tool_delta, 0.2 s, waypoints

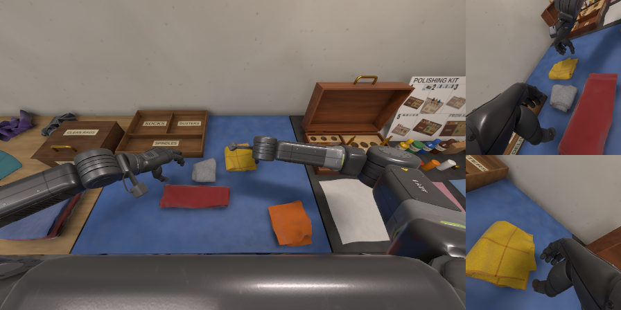R 108 564 395, 7 100 2, 13 -3 99, 45, tips 15 16 125, 21 77 125, 4 77 125, -12 77 122, -28 79 109. L -211 482 272, 8 99 11, -59 14 -79, 58, tips 15 -10 124, 21 -83 125, 4 -84 125, -13 -84 122, -28 -86 109. Base. Head 0 54. Camera 624, 0 82 58, 100 0 0

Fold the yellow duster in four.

R500496510500499507499t500500500i501500500m500500500r500500500l501500500 L497502499500501497499i500500500m500500500r500500500 B500500500
